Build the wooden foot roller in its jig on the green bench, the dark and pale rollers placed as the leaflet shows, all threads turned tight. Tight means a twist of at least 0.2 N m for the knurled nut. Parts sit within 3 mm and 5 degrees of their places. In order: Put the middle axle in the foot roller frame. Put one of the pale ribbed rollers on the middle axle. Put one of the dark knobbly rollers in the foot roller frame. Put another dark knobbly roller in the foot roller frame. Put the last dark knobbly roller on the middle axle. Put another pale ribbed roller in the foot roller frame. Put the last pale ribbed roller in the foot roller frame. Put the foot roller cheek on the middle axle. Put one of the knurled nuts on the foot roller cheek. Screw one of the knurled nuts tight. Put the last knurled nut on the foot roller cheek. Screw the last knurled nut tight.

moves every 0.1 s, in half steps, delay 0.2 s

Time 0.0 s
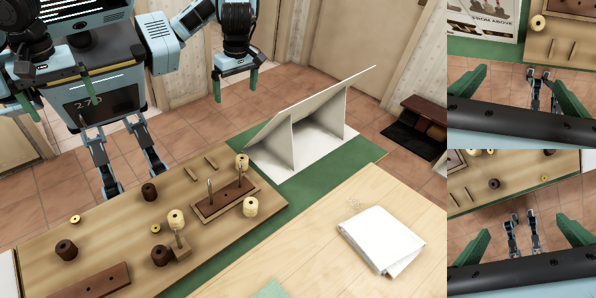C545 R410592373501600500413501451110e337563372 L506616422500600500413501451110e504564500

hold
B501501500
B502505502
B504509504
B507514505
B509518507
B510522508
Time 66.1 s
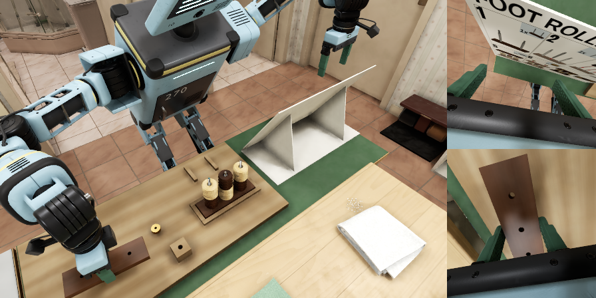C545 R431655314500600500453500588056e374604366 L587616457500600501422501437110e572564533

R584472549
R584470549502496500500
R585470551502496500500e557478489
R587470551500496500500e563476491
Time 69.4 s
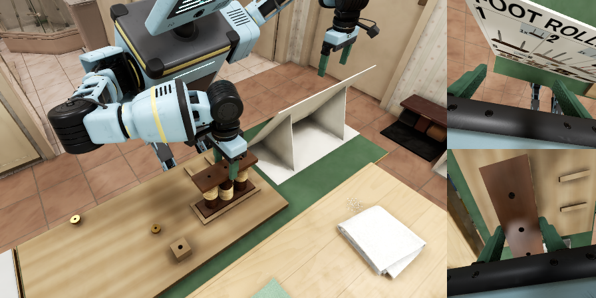C545 R497641370500600500442500582056e420592362 L587616457500600501422501437110e572564533

R500510500
R500504500
hold
hold
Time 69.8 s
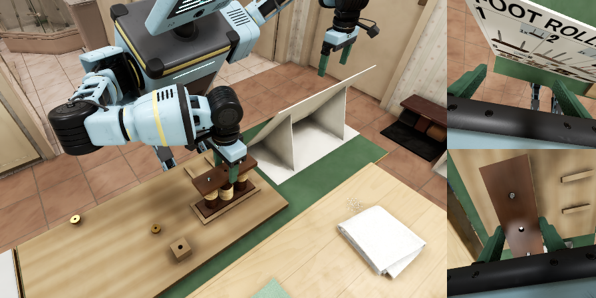C545 R497644370500600500442500582056e420593362 L587616457500600501422501437110e572564533

R500500500500500500517
hold
hold
hold
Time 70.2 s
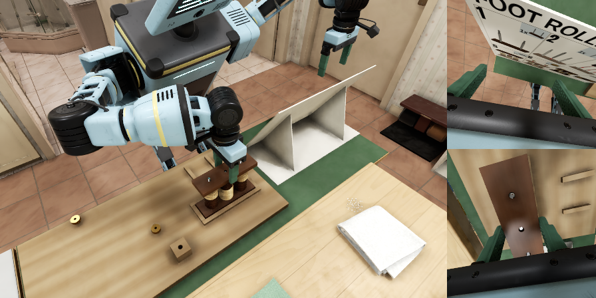C545 R497644370500600500442500582062e420593362 L587616457500600501422501437110e572564533

R498488498
R496464496
R485446491500492500500
R469442485500480500500
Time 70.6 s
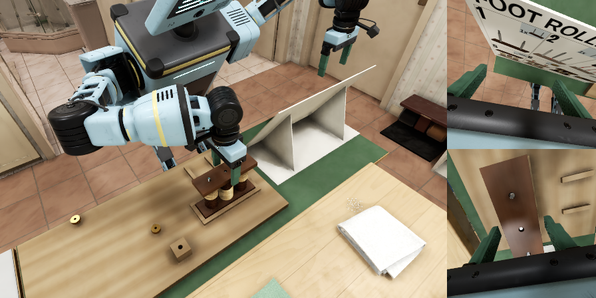C545 R497643370500600500442500582073e420592362 L587616457500600501422501437110e572564533

R452454474500470500500
R439474467500464500500
R435494463500464500471
R433506463500464500500e436512497
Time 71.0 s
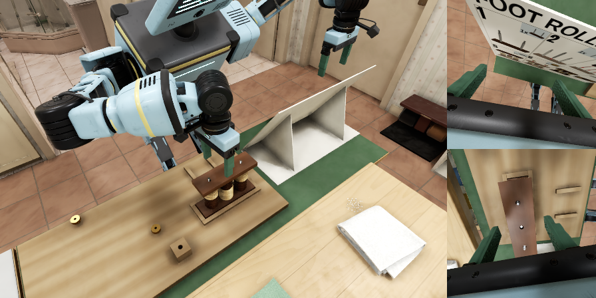C545 R490632366500600500432500573073e414589362 L587616457500600500422501437110e572564533

R433516465500464500500e436516499
R435522465500464500500e438520501
R435526465500464502500
R437530465500464502500
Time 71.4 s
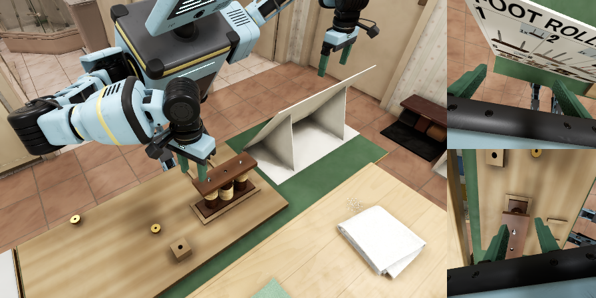C545 R475632358501600500414501551044e399592361 L587616457500600501422501437110e572564533

R439536467500464500500
R443542469500466500500
R448548472500464500500
R454556474500464500500
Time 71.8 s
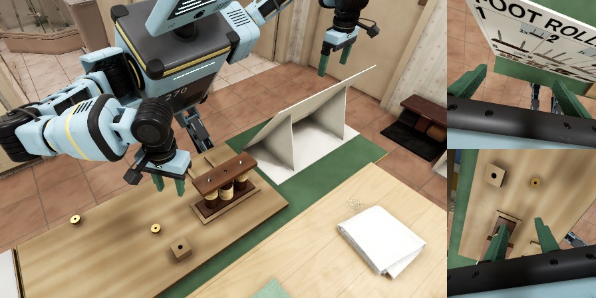C545 R461639351501600500403501526044e386598362 L587616457500600500422501437110e572564533

R462562479500468500500
R473566484500472500500
R483562489500482500500e482516505
R492550495500492500500e492508503
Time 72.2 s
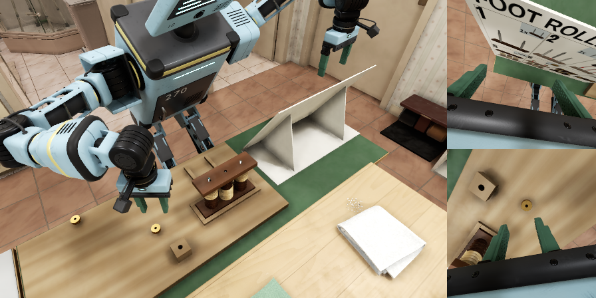C545 R451651345501600500400501500044e376605365 L587616457500600500422501437110e572564533

R496532498
R498514500
hold
hold
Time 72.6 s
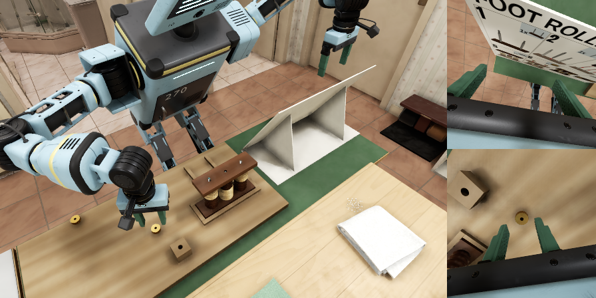C545 R448662344501600500400501491044e374608365 L587616457500600501422501437110e572564533

R500518500
R500536500
R500540500
R500532500
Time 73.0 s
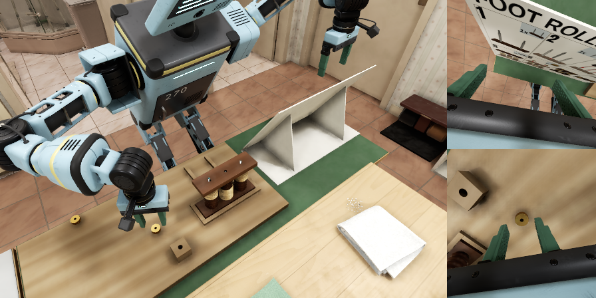C545 R448664344501600500400501491044e374608365 L587616457500600501422501437110e572564533

R500520500
R500508500
hold
hold
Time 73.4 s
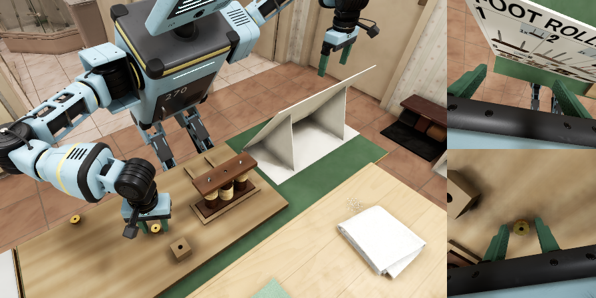C545 R448671344501600500400501491044e374610365 L587616457500600501422501437110e572564533

R500500500500500500460
R500500500500500500460
R500500500500500500465
hold
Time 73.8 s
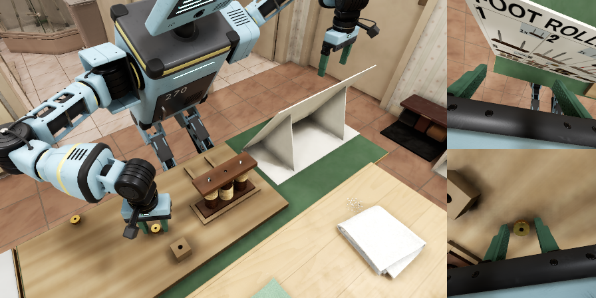C545 R448671344501600500400501491035e374610365 L587616457500600501422501437110e572564533

hold
hold
R500478500
R502454502
R510436503500490500500
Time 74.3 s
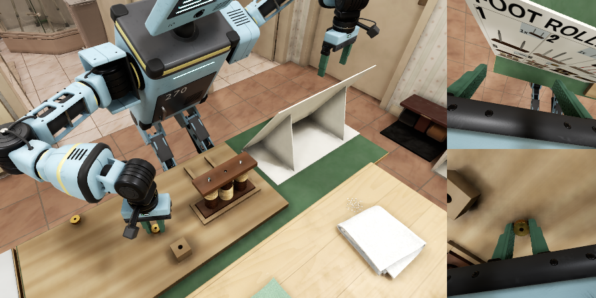C545 R448671344501600500400501491025e374610365 L587616457500600501422501437110e572564533

R519430506500480502500
R527432510500472500500e525472492 Le500500500
R533442513500468500500
R539448515500468500500
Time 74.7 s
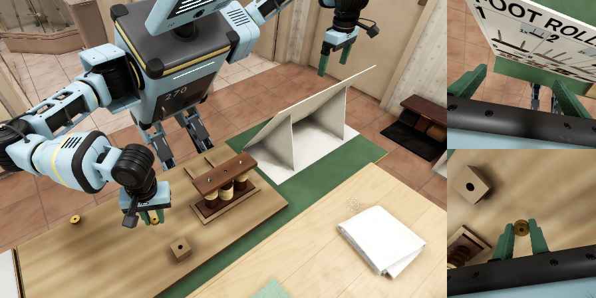C545 R450659345500600500401500484025e376607365 L587616457500600501422501437110e572564533

R546454516500468500500
R552458518500466500500
R554462520500466500500
R556466521500468500500
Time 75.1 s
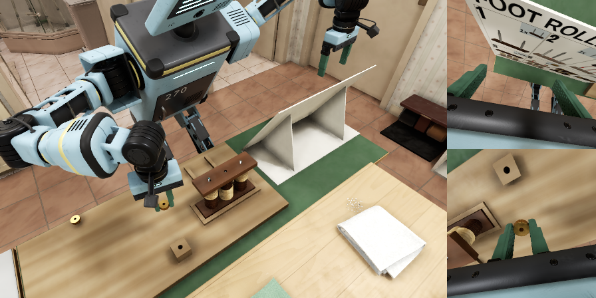C545 R459647348501600500408501460025e384602362 L587616457500600501422501437110e572564533

R556468521500468500500e552474496
R556468521500466500500e556474497
R556470521500466500500
R554476520500468498500
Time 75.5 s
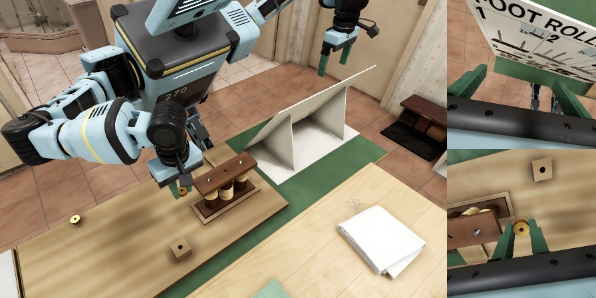C545 R471639352500600500421501438025e396597361 L587616457500600501422501437110e572564533

R550482518500474498500
R537496515500480500500
R523508510500488500500
R510510503
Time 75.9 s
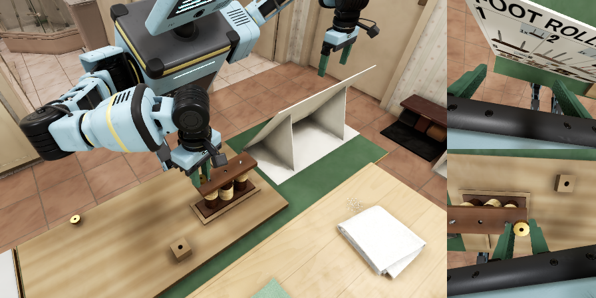C545 R483634356501600501438501421025e407594360 L587616457500600501422501437110e572564533

R502504500500498500500
hold
hold
R499506512
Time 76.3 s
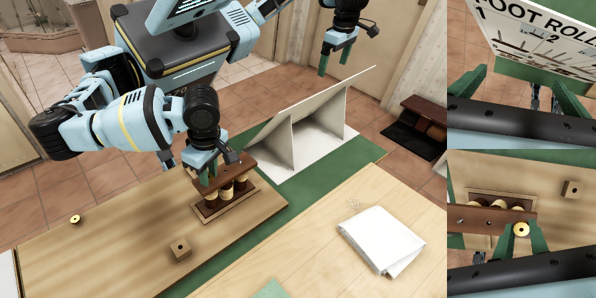C545 R486635358501600501443501418025e410595360 L587616457500600501422501437110e572564533

R498510524
R500512522
R501512512
R501512506
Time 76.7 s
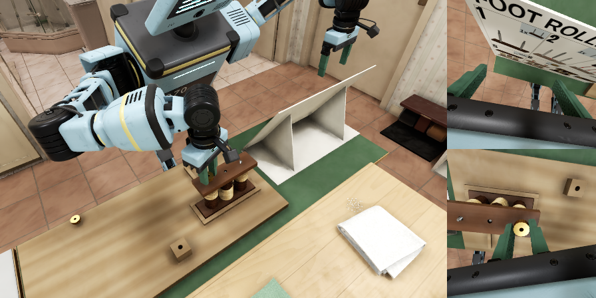C545 R486636360500600500443501418025e410595360 L587616457500600501422501437110e572564533

R500512502
R500510500
R498510498
hold
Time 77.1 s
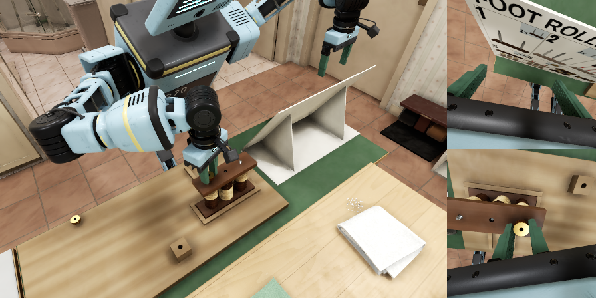C545 R486639362500600501443501418025e410596360 L587616457500600501422501437110e572564533

R500502500
hold
hold
R500502500500546500500e500490502
R500502500500592500500
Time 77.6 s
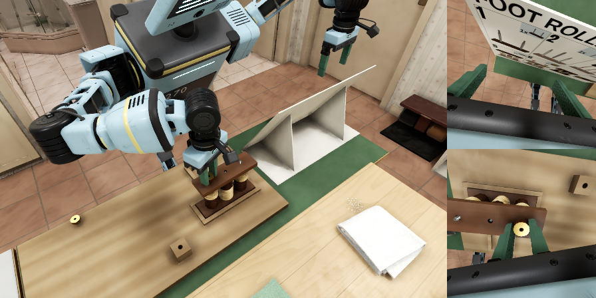C545 R486640362501600501443501418025e410597360 L587616457500600501422501437110e572564533

R500502500500606500500
R500502500500606502500
R500502500500608502500e500490502
R500502500500608502500
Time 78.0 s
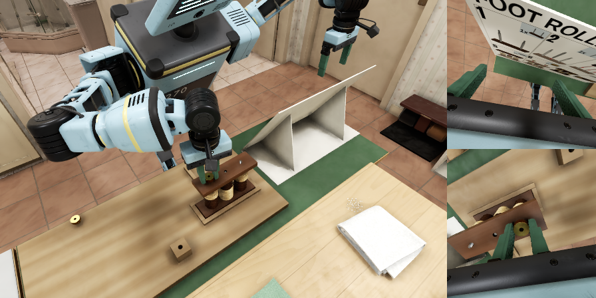C545 R486640362501600501405501468025e409595360 L587616457500600501422501437110e572564533

R500502500500608502500
R500502500500608502500e502486504
R500502500500606502500
R500502500500606502500
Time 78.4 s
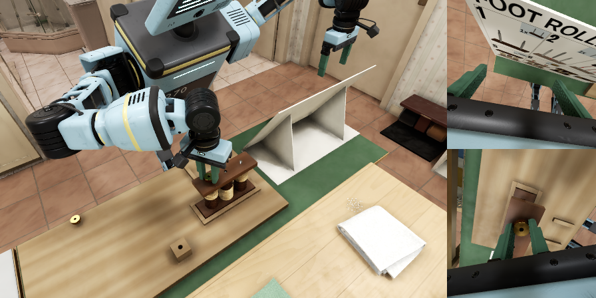C545 R486640362501600500412500548025e409594360 L587616457500600501422501437110e572564533

R500502500500608502500
R500502500502608502500e502484504
R500502500502608500500
R500502500500608500500
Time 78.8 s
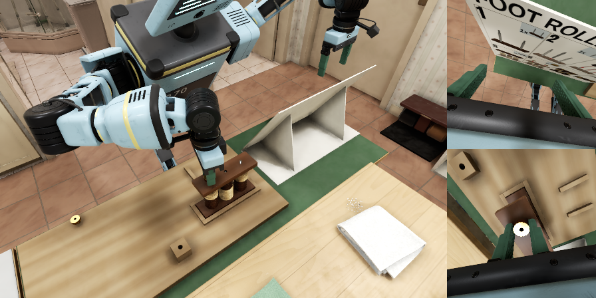C545 R486640362500600500475500597025e409591361 L587616457500600500422501437110e572564533

R500502500500606500500
R500502500502606500500e498486504
R500502500502608502500
R500502500502608502500
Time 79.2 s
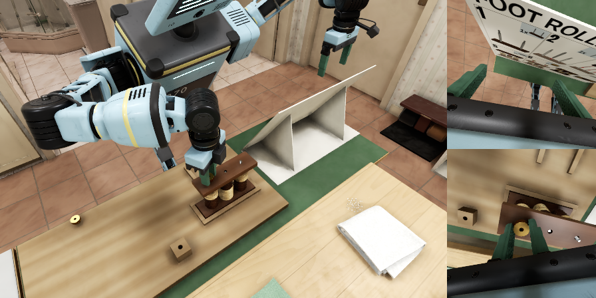C545 R486640362501600500553499585025e409589362 L587616457500600501422501437110e572564533

R500502500500608500500
R500502500500606500500e501482506
R500502500500608502500
R500502500500608502500
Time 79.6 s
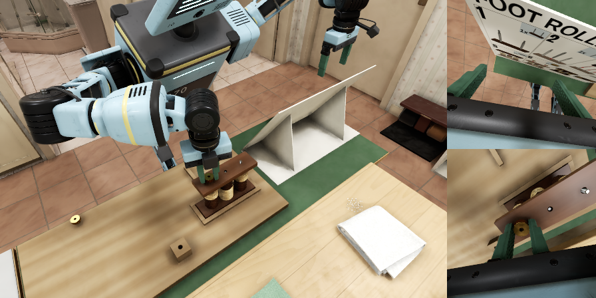C545 R486640362501600501598499519025e408586363 L587616457500600501422501437110e572564533

R500502500500606502500
R500502500500606502500
R500502500500608502500e503482508
R500502500502600502500
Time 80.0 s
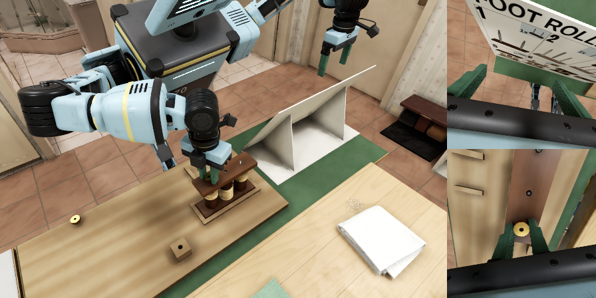C545 R486640362501600501581500442025e408582364 L587616457500600501422501437110e572564533

R500502500502562502500
hold
R500502500500504500500
hold
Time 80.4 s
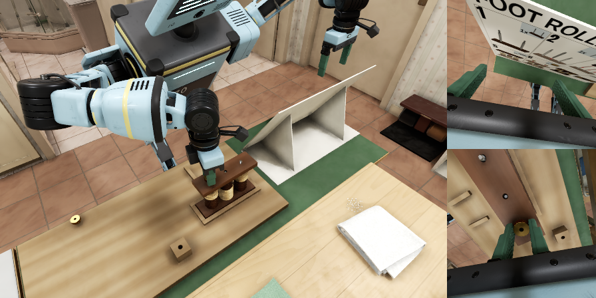C545 R486640362501600500536500407025e408579365 L587616457500600500422501437110e572564533

hold
R500502500500498500511
hold
hold
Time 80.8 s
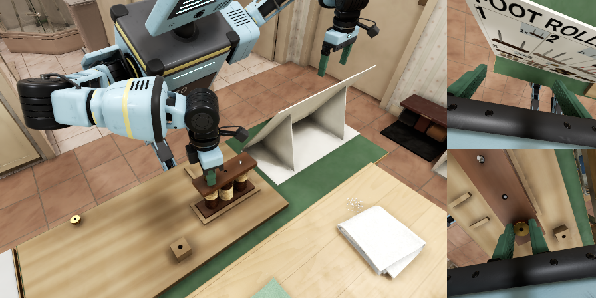C545 R486640362501600500535500406025e408579365 L587616457500600500422501437110e572564533

hold
R500498500500492500500
R500498500500454500500
R500500500500414500500
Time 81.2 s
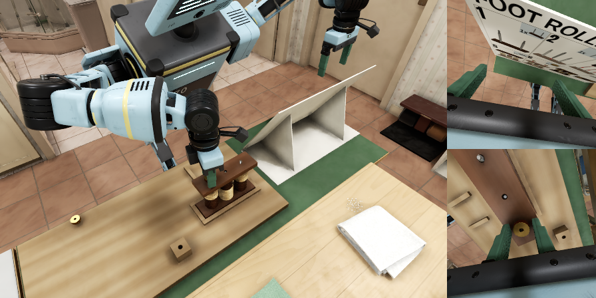C545 R486640362501600500536500407036e408579365 L587616457500600501422501437110e572564533

R500502500500398500500e501514494
R500500500500394500500
R500500500500394500500
R500500498500394498500e500512496
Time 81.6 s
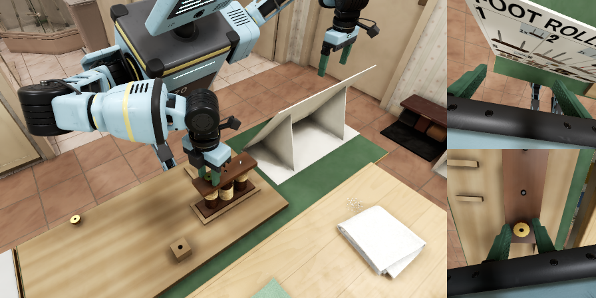C545 R486640362501600501584500446036e408582364 L587616457500600501422501437110e572564533

R500500498500394498500
R500500500500394500500
R500500500500394500500
R500500500500394500500e500512496
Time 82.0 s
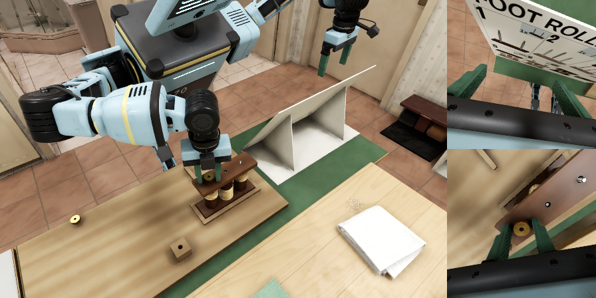C545 R486640362501600501597499524036e408585363 L587616457500600501422501437110e572564533

R500500500500394500500
R500500502500394498500e500506498
R500502500500394498500
R500500500500394500500
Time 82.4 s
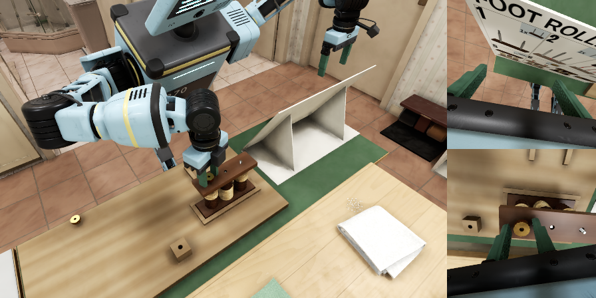C545 R486640362500600501550499587036e409588362 L587616457500600501422501437110e572564533

R500500500500394500500
R502500500500394500500e502508498
R500502500500394500500
R500500500500394498500
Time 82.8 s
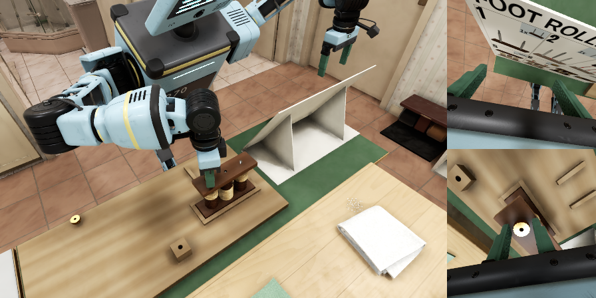C545 R486640362500600501472499596036e409591361 L587616457500600501422501437110e572564533

R500500500500394500500e500508498
R500500500500394500500
R500500500500394500500
R500500500500394500500e500510498
